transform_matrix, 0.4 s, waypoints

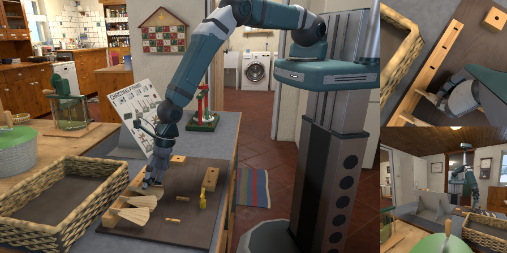R 671 243 53, 51 57 -65, -28 -60 -75, 0, tips 16 41 122, 21 54 123, 4 56 124. Base. Camera 630 925 479, -13 -93 -34, -99 15 -3
matrix: 0.813 -0.280 0.510 0.671 -0.563 -0.600 0.568 0.243 0.147 -0.749 -0.646 0.053; gripper: 0.000; thumb: 0.016 0.041 0.122; index: 0.021 0.054 0.123; middle: 0.004 0.056 0.124
base: 0.000 0.000 0.000

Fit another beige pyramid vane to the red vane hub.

matrix: 0.813 -0.280 0.510 0.672 -0.563 -0.601 0.568 0.244 0.147 -0.749 -0.646 0.067; thumb: 0.017 0.050 0.119; index: 0.020 0.047 0.121; middle: 0.004 0.053 0.123
